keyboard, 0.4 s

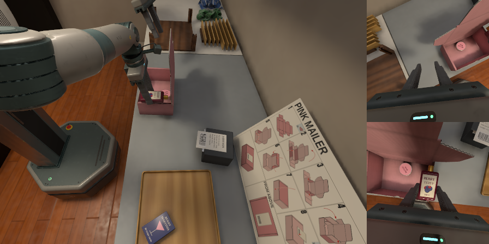R -105 543 517, 20 98 0, 2 0 -100, 57. L -95 459 866, 41 90 -13, -28 -2 -96, 45. Base. Camera 660, 5 81 58, 100 -6 0

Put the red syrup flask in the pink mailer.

R> d2 f1 w90 e1 x12
